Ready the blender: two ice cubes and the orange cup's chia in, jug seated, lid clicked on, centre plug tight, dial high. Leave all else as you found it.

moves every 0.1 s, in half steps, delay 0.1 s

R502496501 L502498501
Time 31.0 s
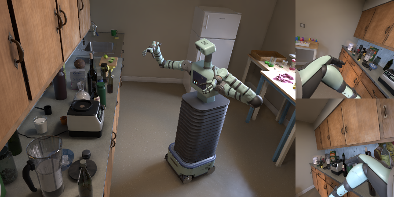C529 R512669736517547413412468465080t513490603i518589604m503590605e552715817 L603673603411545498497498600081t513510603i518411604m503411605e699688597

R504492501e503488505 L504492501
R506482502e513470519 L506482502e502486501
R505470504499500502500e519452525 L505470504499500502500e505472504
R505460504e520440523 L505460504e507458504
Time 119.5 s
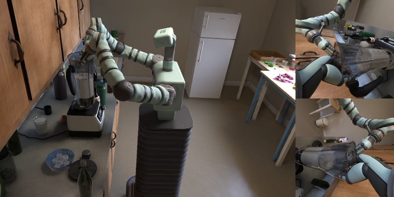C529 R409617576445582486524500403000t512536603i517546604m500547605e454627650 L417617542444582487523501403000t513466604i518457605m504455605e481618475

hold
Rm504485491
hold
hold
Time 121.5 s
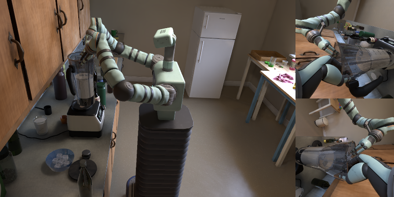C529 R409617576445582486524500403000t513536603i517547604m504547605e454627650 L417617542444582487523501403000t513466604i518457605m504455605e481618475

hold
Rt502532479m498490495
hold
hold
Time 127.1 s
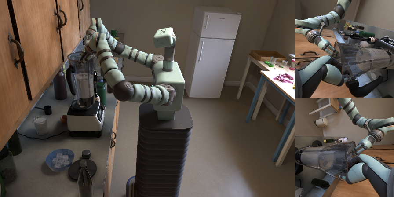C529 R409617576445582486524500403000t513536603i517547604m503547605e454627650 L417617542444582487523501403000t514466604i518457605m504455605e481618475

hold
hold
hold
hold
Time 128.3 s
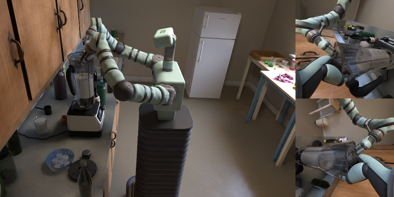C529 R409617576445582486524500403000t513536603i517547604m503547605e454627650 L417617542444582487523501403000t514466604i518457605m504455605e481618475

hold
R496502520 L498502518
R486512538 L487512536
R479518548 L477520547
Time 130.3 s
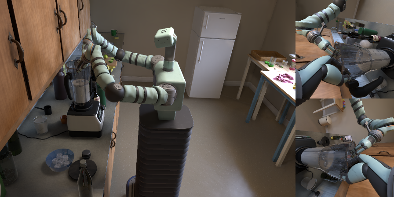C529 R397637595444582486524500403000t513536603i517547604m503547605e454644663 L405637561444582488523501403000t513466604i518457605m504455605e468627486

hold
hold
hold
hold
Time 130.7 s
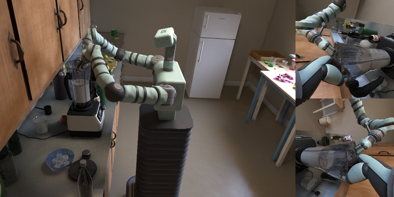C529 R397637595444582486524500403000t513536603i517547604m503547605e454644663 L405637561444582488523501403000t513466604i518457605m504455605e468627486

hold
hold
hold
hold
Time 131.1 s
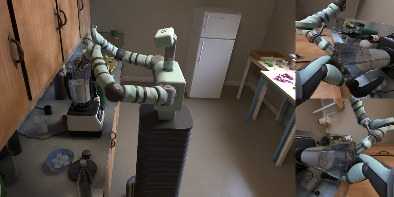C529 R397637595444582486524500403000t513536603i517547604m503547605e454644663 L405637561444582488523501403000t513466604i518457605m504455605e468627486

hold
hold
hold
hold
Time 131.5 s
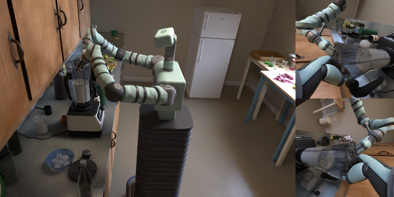C529 R397637595444582486524500403000t513536603i517547604m503547605e454644663 L405637561444582487523501403000t513466604i518457605m504455605e468627486

hold
hold
hold
hold
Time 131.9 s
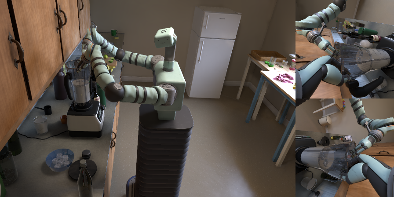C529 R397637595444582486524500403000t513536603i517547604m503547605e454644663 L405637561444582487523501403000t513466604i518457605m504455605e468627486

hold
hold
hold
hold
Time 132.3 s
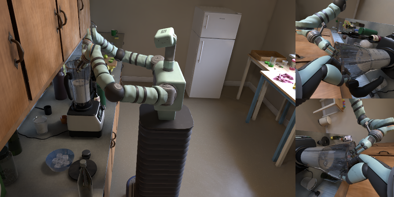C529 R397637595444582486524500403000t513536603i517547604m503547605e454644663 L405637561444582487523501403000t513466604i518457605m504455605e468627486

hold
hold
hold
hold
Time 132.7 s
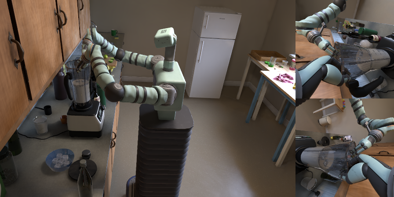C529 R397637595444582486524500403000t513536603i517547604m503547605e454644663 L405637561444582487523501403000t513466604i518457605m504455605e468627486

hold
hold
hold
hold
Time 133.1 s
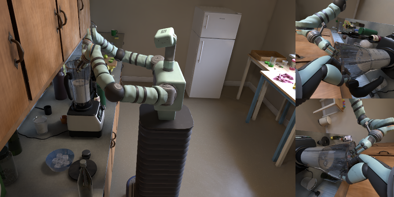C529 R397637595444582486524500403000t513536603i517547604m503547605e454644663 L405637561444582487523501403000t513466604i518457605m504455605e468627486

hold
hold
hold
hold
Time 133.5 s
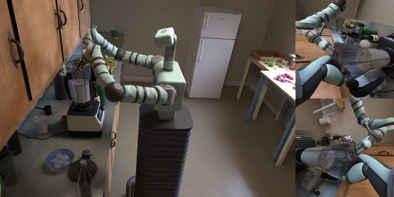C529 R397637595444582486524500403000t513536603i517547604m503547605e454644663 L405637561444582487523501403000t513466604i518457605m504455605e468627486

hold
hold
hold
hold
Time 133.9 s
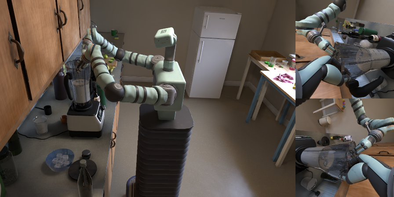C529 R397637595444582486524500403000t513536603i517547604m503547605e454644663 L405637561444582487523501403000t513466604i518457605m504455605e468627486

hold
hold
hold
hold
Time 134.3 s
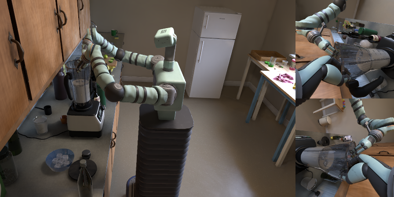C529 R397637595444582486524500403000t513536603i517547604m503547605e454644663 L405637561444582487523501403000t513466604i518457605m504455605e468627486

hold
hold
hold
hold
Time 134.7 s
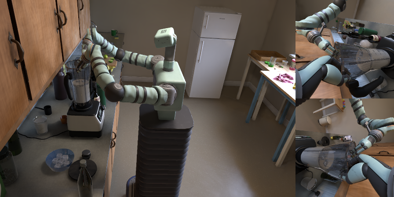C529 R397637595444582486524500403000t513536603i517547604m503547605e454644663 L405637561444582487523501403000t513466604i518457605m504455605e468627486

R500502500t500519490i499486493m501494497 L500502500t504478490i498514493m500509495
R500500500t500502500i500499500m500499500 Lt500498500i500501500m500501500
Rt500499500i501501500m500501500 L501500498t500501500i499499500m500499500
R498498499t500499500i502501500m500502500 Lt500501500i499498500m500498500
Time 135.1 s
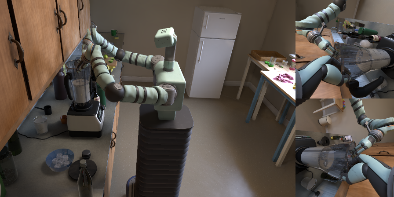C529 R397637595444582486524500403000t512535604i516548605m503547605e454644663 L406637561444582487523501403000t514468605i519456606m504455605e468627486

R498498499t500498500i501501500m500502500 L496498499t500501499i500498499m500498499
R500494500t500498500i500502500m500502500 L498494499t500502499i500498499m500498499
R502482501t500490500i500508500m500507500 L502484501t500507500i500491499m500492500
R504470501m500507499 L507470498t499512501i499486500m500487501
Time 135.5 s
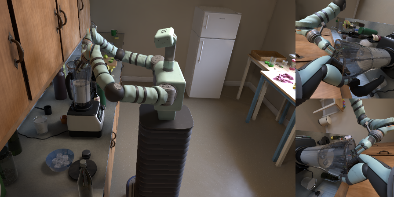C529 R397637595445582486524500403006t512533604i517551605m503552605e454643662 L404637561444582487523501403005t513470604i518453605m504452605e468627486

R509452505496498501500i500505500 L512450487t499516500i500483500m500484500
R516438509491494501500i501500500m500500501 L518440470500498500500t500517500i500483500m500483500
R526444517483486501500m500498501 L529462442501494498500t500518500i500483500m500483500
R533456523475480500500i500499500 L535496417501490496500t500517500i500484500m500484500
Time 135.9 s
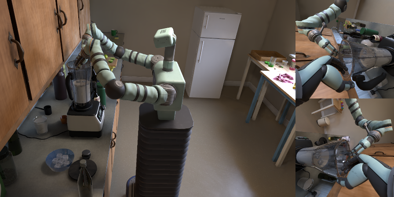C529 R398626596445581480528495404020t512524604i518556605m503557605e455638663 L407627556445582487524501403043t513488605i518433605m504432605e472622483

R534464525470480501500t500499501 L533534416504486495500
R534466525470480501500 L526562424504484493500
R534468525471478499500 L522578436502484492500
R532470525473478500500 L519586445502486492500
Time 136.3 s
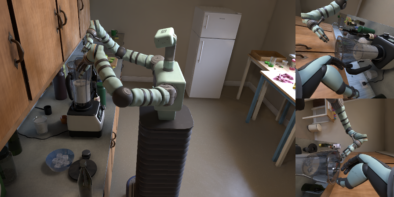C529 R406618601449573455542475413020t512523605i518556605m503556605e456644669 L413637538449584483535502406070t513502605i518420605m504420605e483628468

R526474523477482501500 L518590451502488492500
R522480517483488501500 L517592453502488494500
R512488508492494499500 L518592455501488496500
R506496502 L518592455502490494500
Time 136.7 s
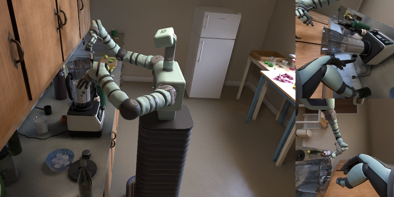C529 R411613605455565438552463423020t512523605i518556605m503556605e457647671 L417658527455587480544502410070t513502605i518420605m504419605e492637459

L517592453502490494500
L518592451501490496500
L518590451501490496500
L517588453501492496500
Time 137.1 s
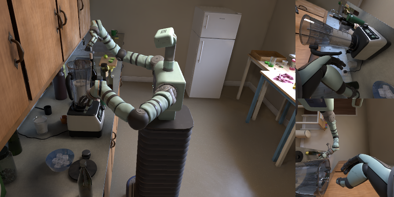C529 R411613604456565438552462423020t512523605i518556605m503556605e457647671 L420679516459589478551502414070t513502605i518420605m504419605e501643453

L518588451501492496500
L519588447501490496500
L519588447501490496500
L517586447501492496500
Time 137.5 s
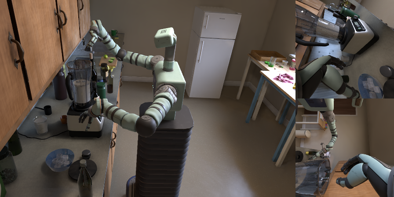C529 R411613605455565438552462423020t512523605i518556605m503556605e457647671 L424699504463590477557502418070t513502605i518420605m504419605e509648450

L518584445501492496500
L518584443501492496500
L518584443501492498500
L518582443501490498500e509520499
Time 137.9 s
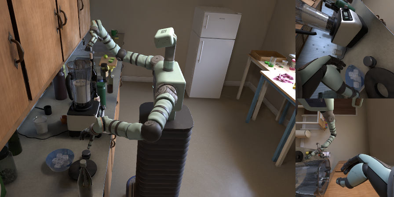C529 R411613604455565438552462423020t512523605i518556605m503556605e457647671 L427719491467591476561501421070t513502605i518420605m504419605e514654448

L518580443501490496500e506524500
L516576444499492496500e504530501
L515564454499494497500e499522502
L511544466501494498500e499518502
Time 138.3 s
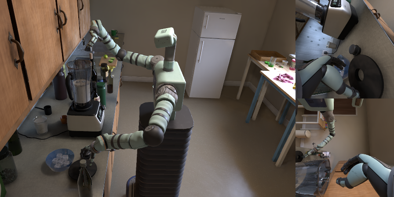C529 R411613604455565438552462423020t512523605i518556605m503556605e457647671 L431738479472592475566500425070t513502605i518420605m504419605e515659448

L505520483e499514502
L503504497e497504501
hold
hold
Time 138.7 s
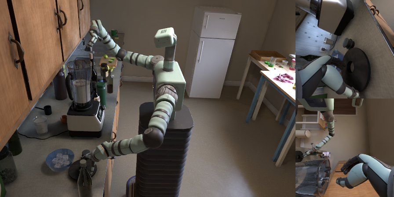C529 R411613604455565438552462423020t512523605i518556605m503556605e457647671 L431742475473593475568500427070t513502605i518420605m504419605e515660449

hold
hold
hold
L501494503
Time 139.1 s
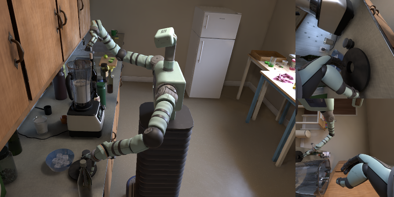C529 R411613604455565438552462423020t512523605i518556605m503556605e457647671 L431742475473593474568500427070t513502605i518420605m504419605e515660449

hold
hold
hold
hold
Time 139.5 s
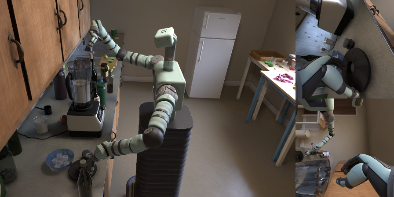C529 R411613604455565438552462423020t512523605i518556605m503556605e457647671 L431742475473593474568500427070t513502605i518420605m504419605e515660449

hold
hold
hold
hold
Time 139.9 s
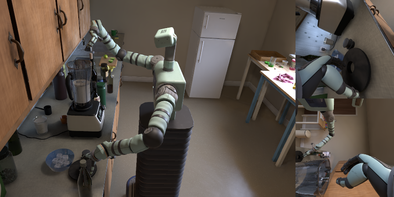C529 R411613604455565438552462423020t512523605i518556605m503556605e457647671 L431742475473593474568500427070t513502605i518420605m504419605e515660449

hold
hold
hold
hold
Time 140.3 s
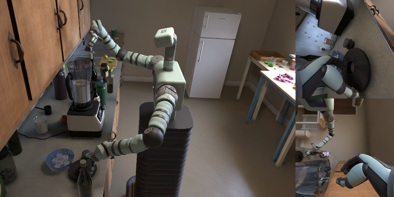C529 R411613604455565438552462423020t512523605i518556605m503556605e457647671 L431742475473593474568500427070t513502605i518420605m504419605e515660449

hold
hold
hold
hold
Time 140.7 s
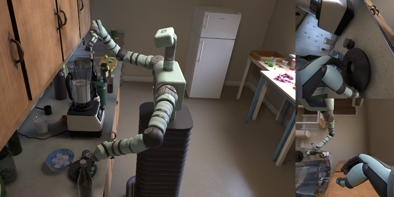C529 R411613604455565438552462423020t512523605i518556605m503556605e457647671 L431742475473593474568500427070t513502605i518420605m504419605e515660449

hold
hold
hold
hold
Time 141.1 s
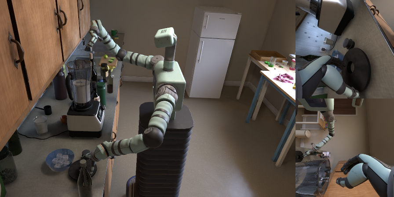C529 R411613604455565438552462423020t512523605i518556605m503556605e457647671 L431742475473593474568500427070t513502605i518420605m504419605e515660449

hold
hold
hold
hold
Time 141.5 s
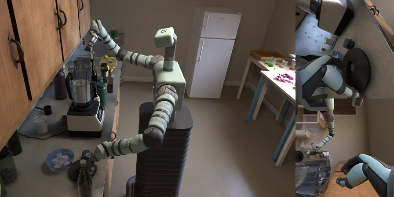C529 R411613604455565438552462423020t512523605i518556605m503556605e457647671 L431742475473593474568500427070t513502605i518420605m504419605e515660449

hold
hold
hold
hold
